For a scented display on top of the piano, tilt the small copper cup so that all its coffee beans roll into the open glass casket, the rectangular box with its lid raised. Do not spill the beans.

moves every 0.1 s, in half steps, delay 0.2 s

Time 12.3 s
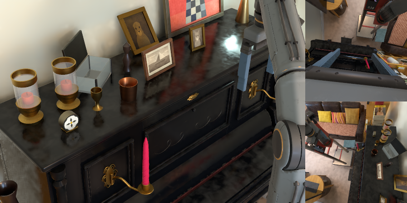C535 R577670520500600501427500432128e580653429

hold
R489504509502504504500
R474510522503512510500
R454522542504522520500
R434530558505530529500
R421536573503538536500
R410540582498544542500
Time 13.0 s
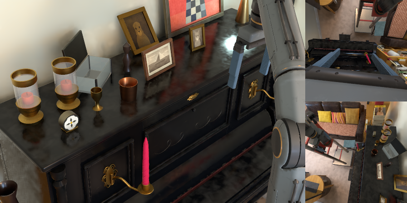C535 R570673526490599503420494440128e580653431

R407542588492548543500
R410542584488548545500
R412542582484548545500
R418540581480548544500
R418538577474548542500
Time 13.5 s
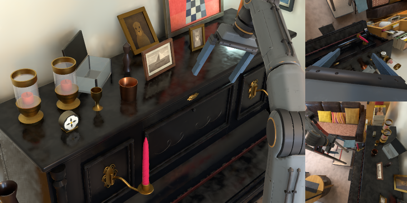C535 R547683547458590507411461477128e580655441

R423538573472546542500
R427538569470544539500
R429538568468544537472
R431536566464544537500
R434536560462542537500
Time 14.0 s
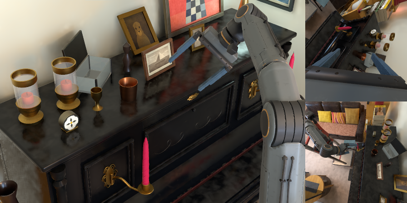C535 R525694567430571510434431529128e579659456

R438536556460542536500
R441536555459540534500
R443536553459540534500
R445536551457538532500
R445534545455538532500
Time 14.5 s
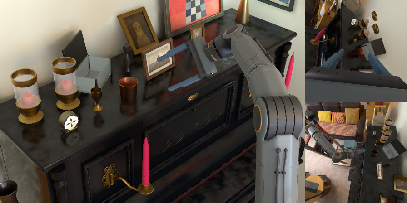C535 R511703581417554514469434568100e578662464

R448536541453538532500
R452536538453536532500
R455536534453536530500
R461534530455532528500
R466528521460528524500
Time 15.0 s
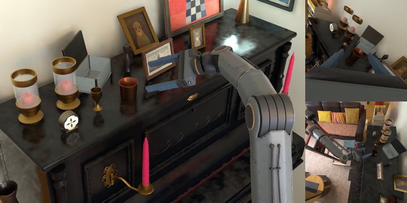C535 R497712592410537524511466593100e574666471

R472526515468522519500
R481518510477518514500
R489510505485510509500
hold
hold
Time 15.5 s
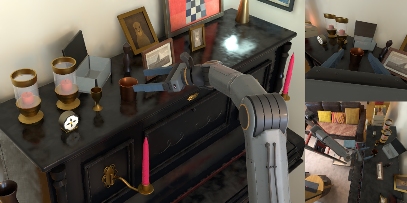C535 R490718596410530533534499594100e571667474

hold
hold
R500504502
R495518506
R489536513
R472548517
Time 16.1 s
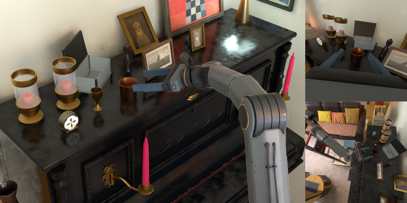C535 R490719597410529533534500594100e571667474

R456550522
R452540520
R456528516
R469514511
R479508508
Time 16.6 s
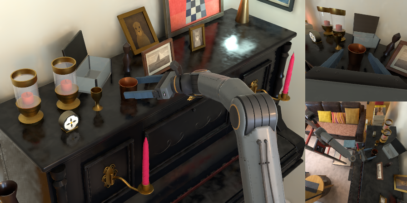C535 R481730602410530532534500594100e567672481

R490504503
hold
R500500500
R500500500500502500463
hold
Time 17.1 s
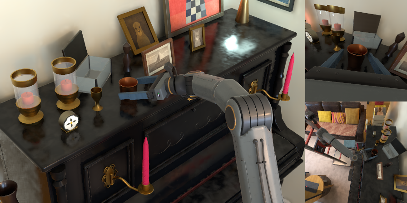C535 R477732603410529533534500594100e565675484

hold
hold
hold
hold
hold
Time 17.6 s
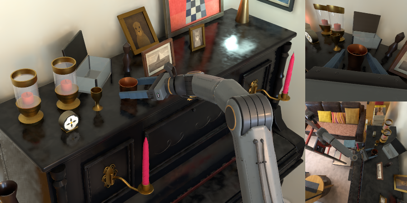C535 R477732603410529533535500594077e565674483

hold
R500498500500500500493
R500484500500500500504
R500464500
R502436500
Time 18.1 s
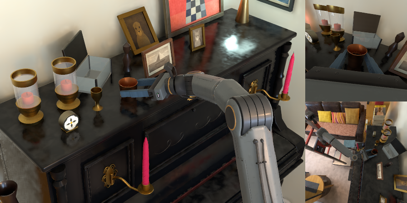C535 R477732603410529533535500594069e565674483

R500420502
R500424500
R500444500
R500470500
hold
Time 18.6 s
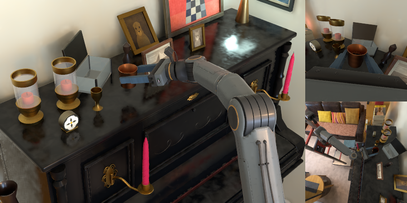C535 R477715603410530533535500594069e566672480

hold
hold
R493484511502502500500
R484470525506504501500
R470470543512508497500
R456478562518514496500
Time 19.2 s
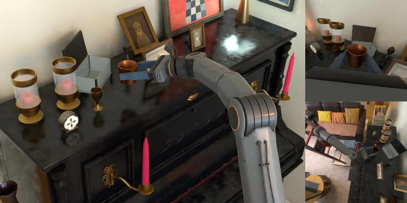C535 R476712604411529534535500594069e566671479

R444486579525518494500
R439488589529518493500
R437492592535518487500
R437496592540518482500
R441498587544514476500
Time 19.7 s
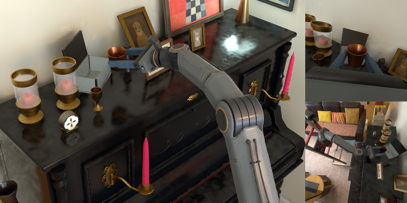C535 R465706620416527548545483588069e558679487

R448500577547510472500
R458502562547504468500
R470500543545500466500
R481498526544496464500
R487498511542492464500
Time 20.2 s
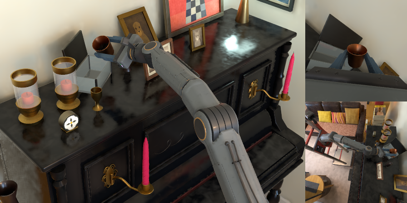C535 R451706641427522565544442569069e546695498

R492500503542490462500
R492500501540488462500
R492500497536488463500
R490500495535488467500
R491500493533490469500
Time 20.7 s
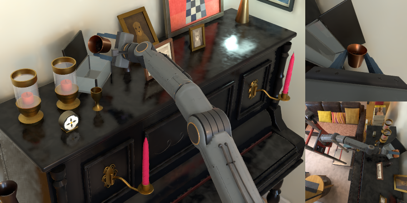C535 R447706644430521568514410542069e542701501

R490500495531492471500
R491500493529492473500
R491500493527492474500
R491500493524492476500
R491498493522492478500
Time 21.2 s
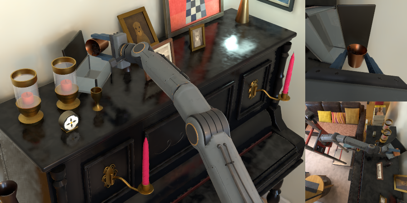C535 R445706643430521568485402514069e541700500

R493498493520494480500
R495498493520494482500
R495498493520494482500
R493496493520494482500
R491496493518494482500
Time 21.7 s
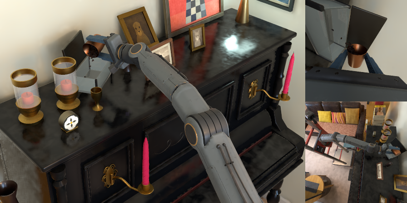C535 R443707641430521568466406493069e540700499

R493498493518494482500
R493498493518494482500
R491496491520494482500
R491496491520494482500
R493496491518496484500
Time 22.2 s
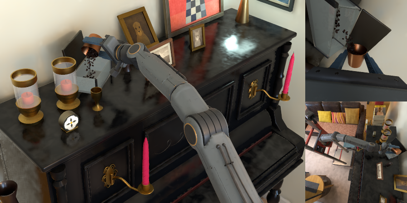C535 R441706640429521568452416476069e540699498

R495496493515496485500
R494496495513496487500
hold
hold
hold
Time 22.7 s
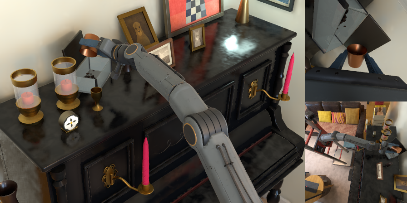C535 R439705638430521568442429461069e539698497

hold
hold
hold
R504502502493502507500
R507504507482506518500
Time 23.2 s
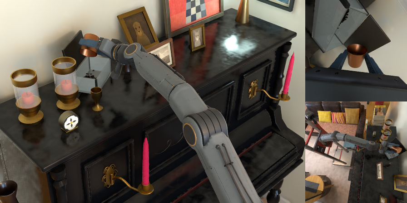C535 R439705638430521568441429461069e539698497

R513504513471510529500
R517506516462512537500
R519504516454514544500
R519502516449514549500
R521500512447514551500
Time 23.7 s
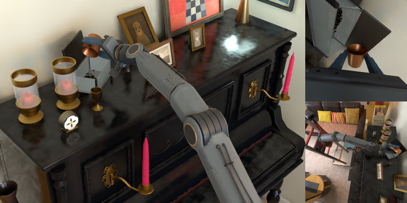C535 R441706640430521568454414479069e540699498

R525500508447514551500
R528496497445512551500
R529496487445510549500
R537494475443508547500
R539496466441506547500
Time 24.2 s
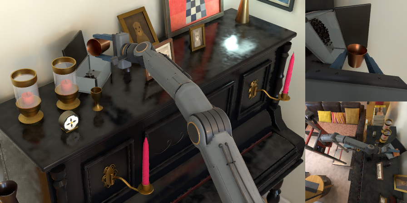C535 R447706642428521566498404528069e543699500

R545496450439502544500
R548498438438500542500
R556500423436496538500
R561504411436494534500
R564510402439490528500
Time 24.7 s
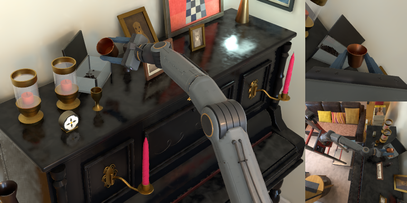C535 R458705632422523558534439571069e552686493

R562522401442488523500
R553550413452486516500
R543576430465488509500
R526590456482492504500
R510584479
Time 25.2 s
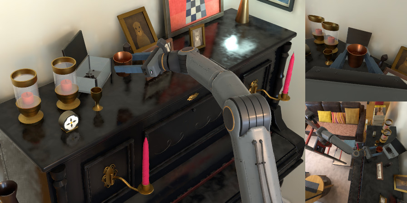C535 R473710609412528538538492592069e564673481

R503570494
R500552498
R500530498
R500520500
hold
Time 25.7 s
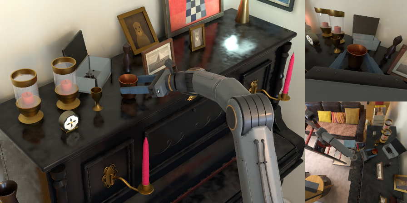C535 R477729603410529533535500594069e565674483

R500504500
hold
hold
R500500500500500500532
hold
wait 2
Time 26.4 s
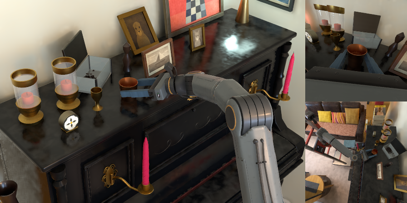C535 R477732603410529533535500594069e565674483

hold
hold
R502498498
R519492494
R542482486
R565462476
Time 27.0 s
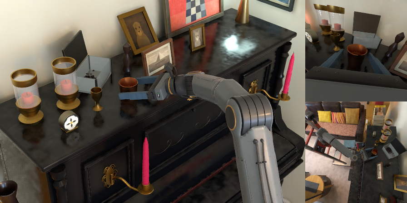C535 R477732603410529533535500594101e565674483

R577440471
R579426469
R571422475
R556432479
R542450486
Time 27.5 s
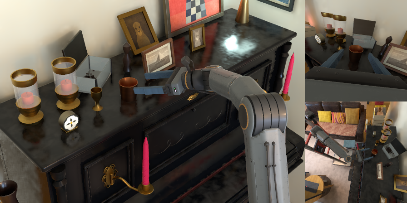C535 R493720597410529533535500594101e572667474

R523476492
hold
hold
hold
hold
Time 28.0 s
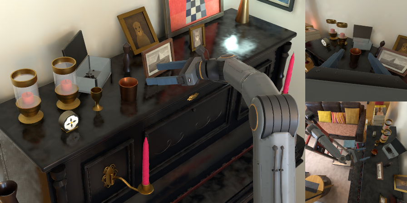C535 R502710593410529533535500594101e576664468

hold
hold
hold
hold
hold
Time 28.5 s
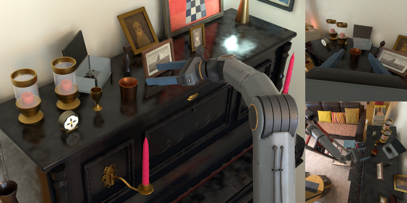C535 R502710594410529533535500594101e576664468

hold
hold
hold
hold
hold
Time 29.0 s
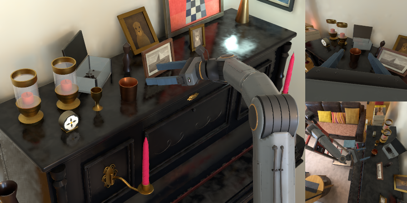C535 R502710594410529533535500594101e576664468

done
